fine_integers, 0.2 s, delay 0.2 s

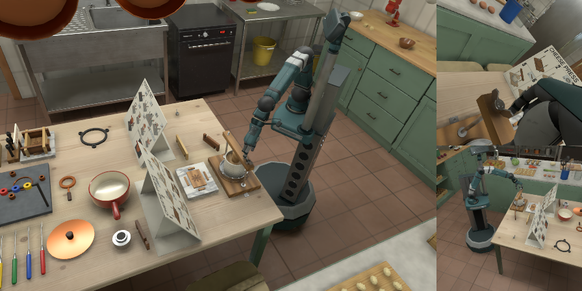R 74 623 216, 1 0 -100, 4 100 0, 33, tips 15 15 125, 15 82 125, 7 43 74. Base. Camera -289 1610 1201, 35 -65 -68, -84 -54 8
7443,62312,21634,621,31352,54,3331,1540,1467,12461,1501,8246,12536,651,4349,7401,0,0,0

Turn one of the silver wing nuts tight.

7437,62365,21796,601,31359,0,1661,1546,1369,12442,1867,4740,11734,652,4357,7389,-11,-1,0
